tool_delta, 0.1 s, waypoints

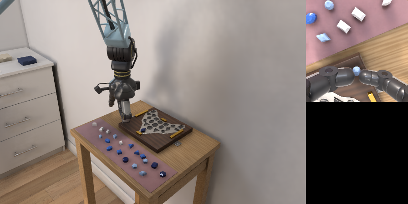R -99 527 827, 0 100 0, -31 0 95, 6, tips 0 -16 158, 30 116 164, 0 13 160, -30 120 162. Camera 1449, 2 48 88, 100 -3 0

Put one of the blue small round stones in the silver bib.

R413491499499500513498t500500499i500503497m500498499r500500500
